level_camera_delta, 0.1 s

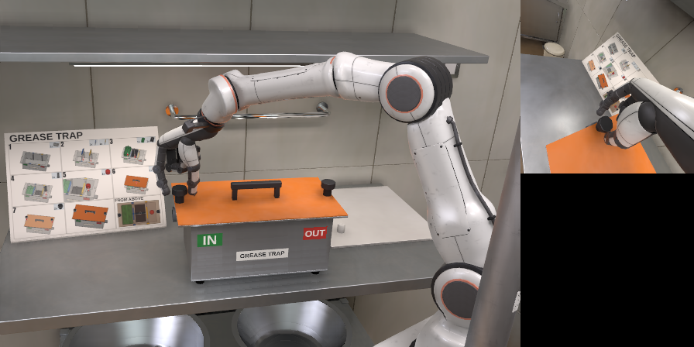R -172 539 1191, 0 100 0, -80 0 60, 12, tips 0 43 177, 43 89 178, 9 63 98, -14 59 88, -31 57 79. Base. Camera 761, 2 38 92, 100 -5 0

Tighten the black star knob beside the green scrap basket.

R500500500500500500488t505512500i497489498m500500499r500500499l500500500 B500500500
